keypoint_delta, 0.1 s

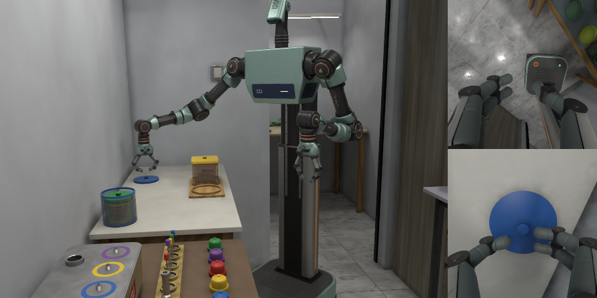R -416 474 1934, 1 100 0, -95 1 -31, 31, tips 0 -24 129, 12 23 130, -12 24 130. L 326 411 1502, 0 100 0, -75 0 66, 31, tips 0 24 146, 12 -23 147, -12 -23 147. Base. Camera 1323, -1 19 98, 100 3 0

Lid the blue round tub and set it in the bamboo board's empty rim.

R500526500498500500499500499t500500500i500500500m500500500 L500500500496500503503500497t500501501i500500500m500500500 B500500500
